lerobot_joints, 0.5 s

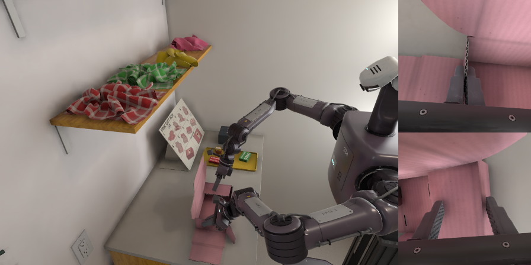R joints 94 36 -110 90 -46 0 148, 592 -89 76, 31 33 -89, 0 -94 -34, 56. L joints 87 30 -116 98 -38 -50 146, 606 104 41, 74 3 -67, 4 -100 0, 2. Torso joints 754. Base. Camera 433 752 911, 22 -82 -53, -97 -23 -5
{"right_j1.pos": 94.3, "right_j2.pos": 36.1, "right_j3.pos": -110.2, "right_j4.pos": 90.4, "right_j5.pos": -46.0, "right_j6.pos": -0.5, "right_j7.pos": 148.0, "right_grip.pos": 51, "left_j1.pos": 86.9, "left_j2.pos": 30.4, "left_j3.pos": -116.1, "left_j4.pos": 98.0, "left_j5.pos": -38.2, "left_j6.pos": -49.9, "left_j7.pos": 146.2, "left_grip.pos": 2, "t1.pos": 754.5, "forward.pos": 0.0, "left.pos": 0.0, "turn_left.pos": 0.0}

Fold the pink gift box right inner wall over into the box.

{"right_j1.pos": 94.7, "right_j2.pos": 24.5, "right_j3.pos": -116.7, "right_j4.pos": 89.9, "right_j5.pos": -50.1, "right_j6.pos": -23.2, "right_j7.pos": 152.7, "right_grip.pos": 51, "left_j1.pos": 86.7, "left_j2.pos": 30.0, "left_j3.pos": -116.8, "left_j4.pos": 97.6, "left_j5.pos": -37.0, "left_j6.pos": -49.5, "left_j7.pos": 145.4, "left_grip.pos": 0, "t1.pos": 756.0, "forward.pos": 0.0, "left.pos": 0.0, "turn_left.pos": 0.0}
